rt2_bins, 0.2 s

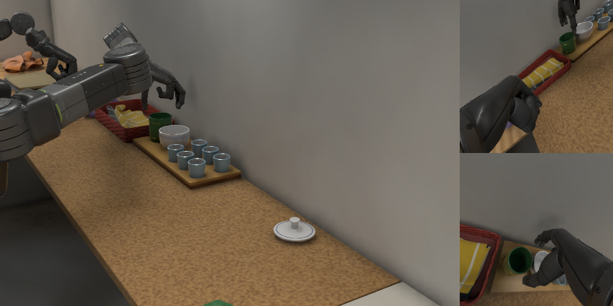R 654 36 133, 4 5 -100, 82 -58 0, 79, tips 15 0 124, 24 94 125, 6 93 125, -10 40 66, -21 39 60. L 539 355 152, -5 -9 -99, -90 44 0, 0, tips 21 -44 81, 17 -48 125, 6 -43 74, -10 -40 66, -22 -39 60. Base. Camera -392 -1237 602, 68 65 -35, 69 -72 0

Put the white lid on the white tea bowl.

0 128 127 129 128 128 128 44 128 128 128 128 128 128 128 128 128 128 128 128 128 128 128 128 128 128 128 128 128 255 128 128 128 128 128 128 128 128 128 128 128 128 128 128 128 128 128 128
